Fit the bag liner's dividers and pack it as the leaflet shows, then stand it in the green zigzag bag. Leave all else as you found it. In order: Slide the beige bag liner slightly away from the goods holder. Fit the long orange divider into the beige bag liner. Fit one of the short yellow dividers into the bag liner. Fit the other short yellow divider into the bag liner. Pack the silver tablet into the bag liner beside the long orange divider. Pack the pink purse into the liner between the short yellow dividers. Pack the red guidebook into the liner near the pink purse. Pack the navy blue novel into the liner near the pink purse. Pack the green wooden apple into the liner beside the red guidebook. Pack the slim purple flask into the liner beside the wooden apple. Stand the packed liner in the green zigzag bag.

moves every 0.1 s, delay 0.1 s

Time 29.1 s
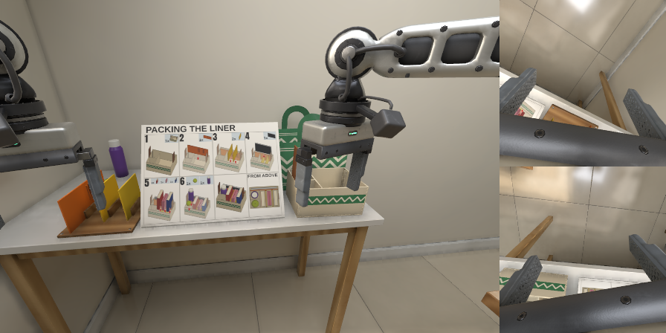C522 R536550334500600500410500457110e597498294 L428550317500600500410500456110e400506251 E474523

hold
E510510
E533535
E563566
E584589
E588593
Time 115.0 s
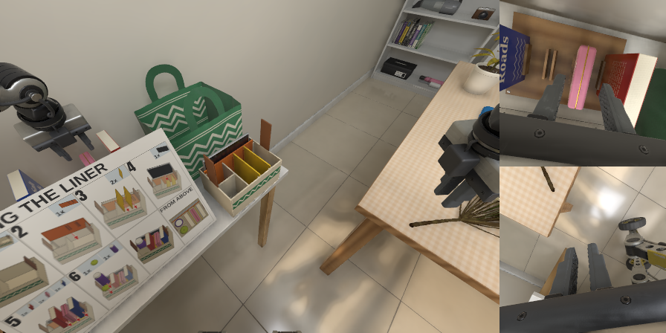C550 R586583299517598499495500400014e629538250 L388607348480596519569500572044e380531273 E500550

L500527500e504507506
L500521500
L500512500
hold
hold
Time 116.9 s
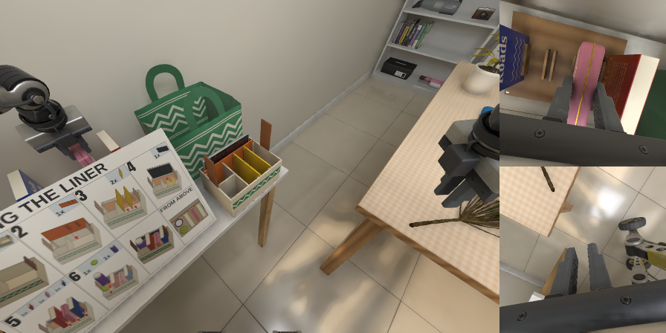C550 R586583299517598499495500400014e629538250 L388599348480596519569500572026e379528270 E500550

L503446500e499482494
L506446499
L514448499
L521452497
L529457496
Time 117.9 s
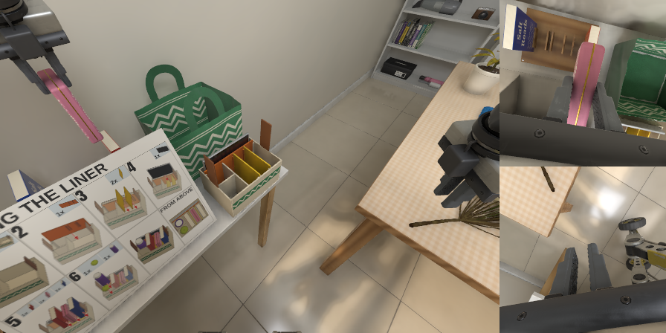C550 R586583299517598499495500400014e629538250 L413553345480596519570500571026e386511276 E500550

L551484498500501500500e522483520
L552487500
L553490501
L553493503
L553497505
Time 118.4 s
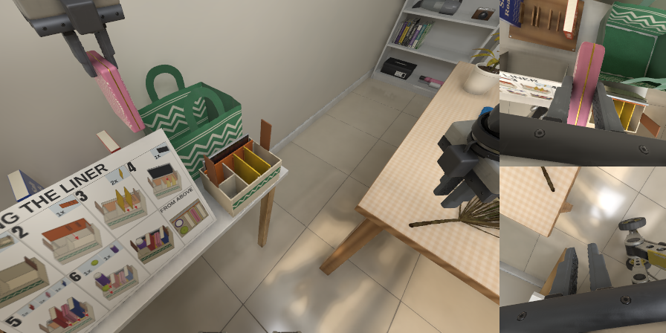C550 R586583299517598499495500400014e629538250 L441546344480596519571500571026e401503287 E500550

L553501506500501500500
L553505507
L552508509500501499500e542496519
L551511511
L550513512500501500500
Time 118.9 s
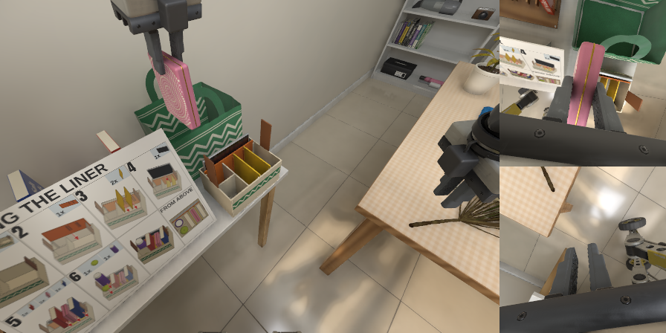C550 R586583299517598499495500400014e629538250 L470548348481596519571501570026e423501299 E500550

L549517513
L548519514
L547521514
L544522513
L531523510
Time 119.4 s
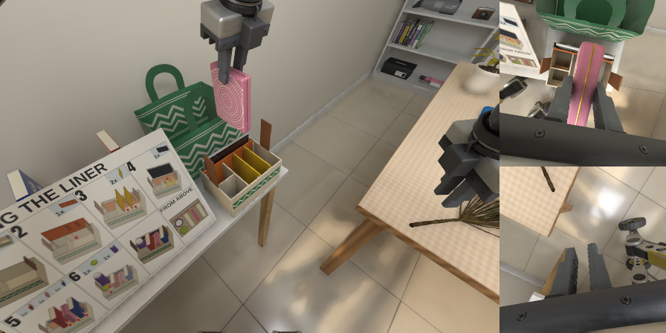C550 R586583299517598499495500400014e629538250 L496558355480596519572501570026e449508305 E500550

L516523506
L505515503
L501505500500501500500
hold
hold
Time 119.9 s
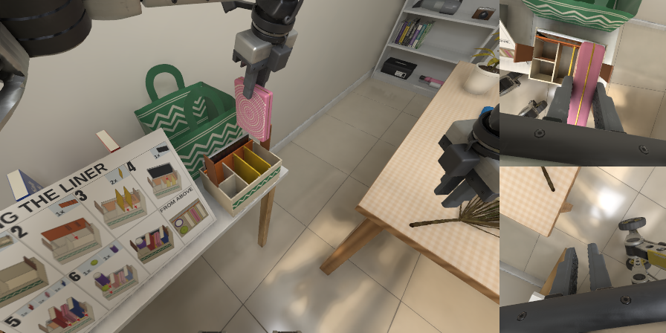C550 R586583299517598499495500400014e629538250 L503566357481596519572501569026e454512306 E500550

hold
hold
L499512501
L499527501
L499540500
L500546500
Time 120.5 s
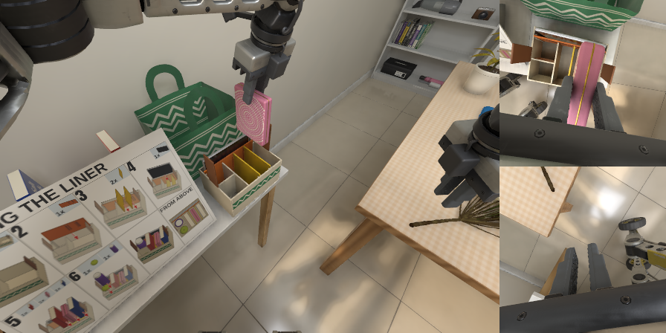C550 R586583299517598499495500400014e629538250 L502574358481596519572501569026e453516307 E500550

L500547500
L500545499
L500541499
L500539500
L500538500
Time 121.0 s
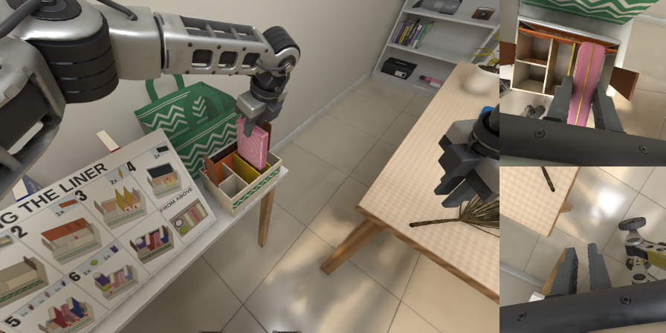C550 R586583299517598499495500400014e629538250 L502600357481596519572501569026e454529309 E500550

L501537500
L501531500
L500524500
L500520500
L500517499
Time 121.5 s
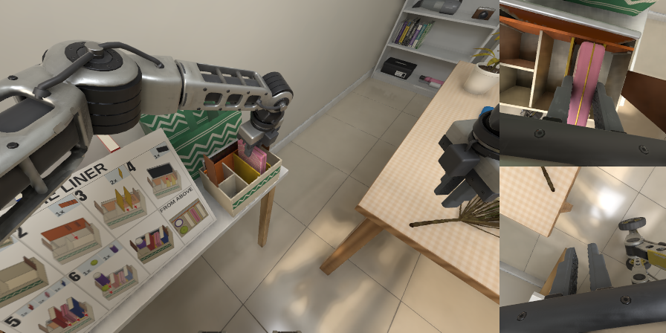C550 R586583299517598499495500400014e629538250 L502615357481596519572501569026e457538309 E500550

L500509500
L500503500500499500511
hold
hold
hold
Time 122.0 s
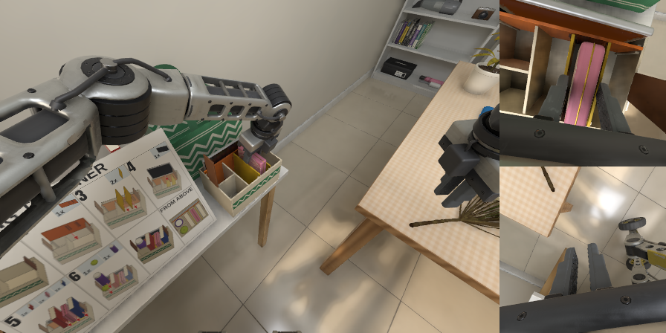C550 R586583299517598499495500400014e629538250 L502619357480596519572501570037e458540308 E500550

hold
hold
hold
hold
hold
L500486500
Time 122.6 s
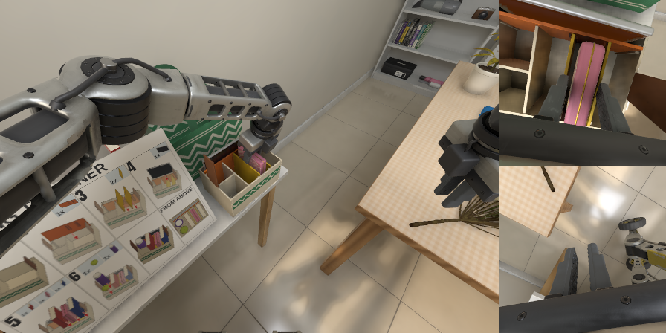C550 R586583299517598499495500400014e629538250 L502619357480596519572501570037e458540308 E500550

L500471500
L500458500
L499452499500500500516
L495448499
L489449498
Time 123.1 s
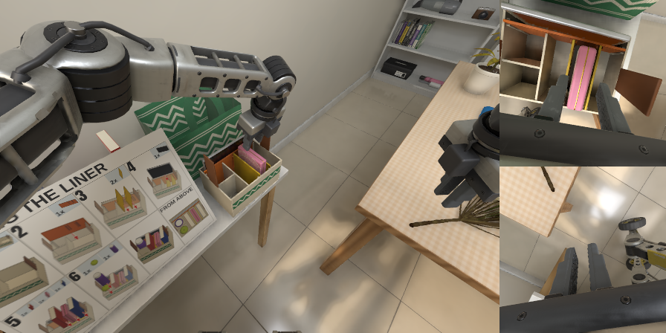C550 R586583299517599499495500400014e629538250 L501597357481596519572500570053e453527309 E500550

L478454496501500501500e475467497
L468460493
L458469491501500502500
L453476491502499502500
L449482492502499503500
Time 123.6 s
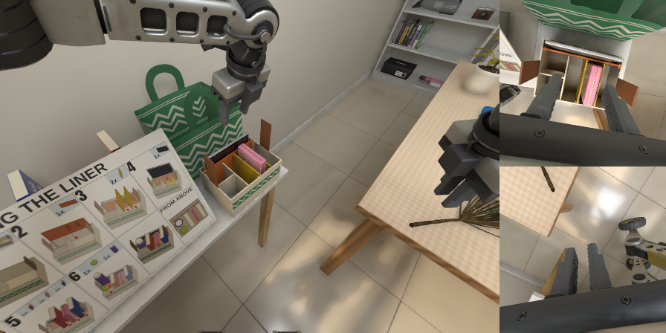C550 R586583299517599499495500400014e629538250 L486578354479595522572500569053e434512306 E500550

L448485493502499503500
L447489495502500502500
L446493497502500502500
L446498499502499502500
L446502500502499503500e465500480
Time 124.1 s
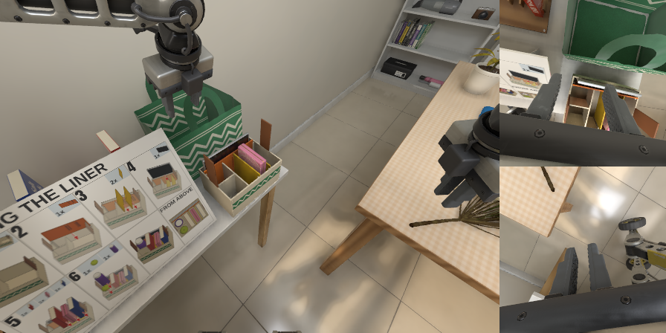C550 R586583299517599499495500400014e629538250 L455572351475593526571500570053e410509297 E500550

L446506502502499503500e468502480
L447510504502499503500
L448515507502500502500
L449519508502500502500
L451521510502499502500
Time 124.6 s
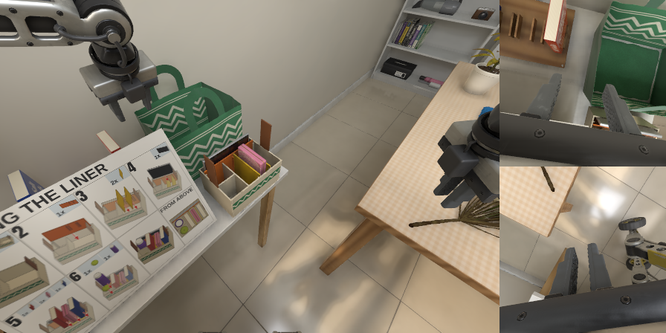C550 R586583299517599499495500400014e629538250 L426579354471591530571500571053e394514286 E500550

L453524511502499502500
L455526512502500502500
L456526512502500502500e492511494
L463522510502499502500
L473516508
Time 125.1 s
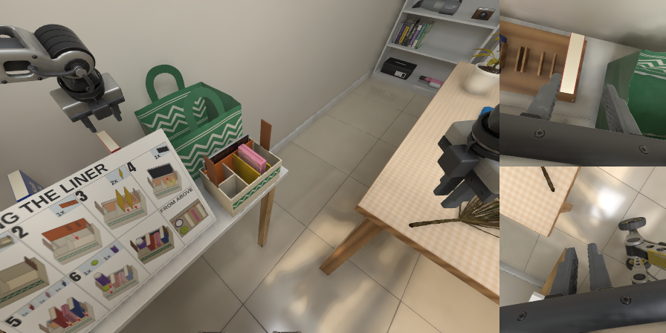C550 R586583299517598499495500400014e629538250 L404591360467589532570500572053e388521282 E500550

L486509504501500501500
L495503501
hold
hold
L501512501500500500492
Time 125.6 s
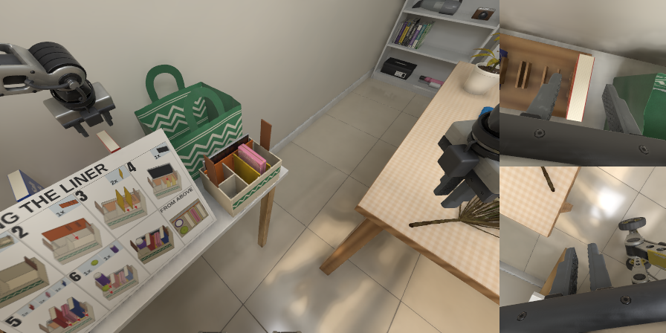C550 R586583299517598499495500400014e629538250 L399594361466588533570500572053e387523282 E500550

L501524501
L501531501500499500500
L500530500
L501527500
L500521500
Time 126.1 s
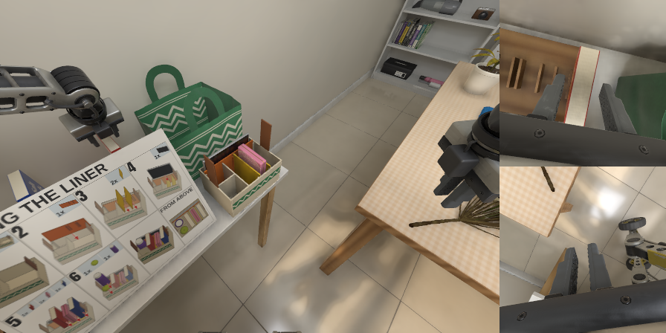C550 R586583299517598499495500400014e629538250 L399607361466588532569500572045e390529285 E500550

L500512500
L500504500
hold
L500499500500500500460
L500500500500500500460
